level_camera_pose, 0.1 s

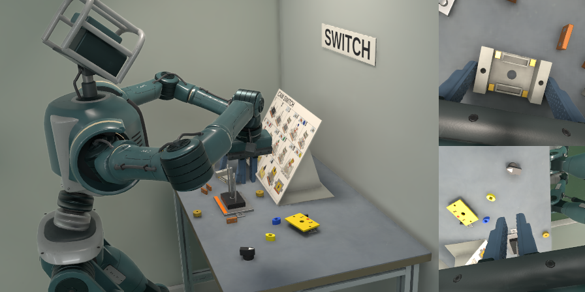R 33 562 1269, -4 98 17, -97 0 -25, 14. L -17 768 1770, -30 94 -17, -51 0 86, 93. Base. Camera 1586, -2 35 94, 100 7 0
R508641567496598517403500475014 L496692693470594483449500586093 B500500500

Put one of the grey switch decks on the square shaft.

L496692692470594483449500586058
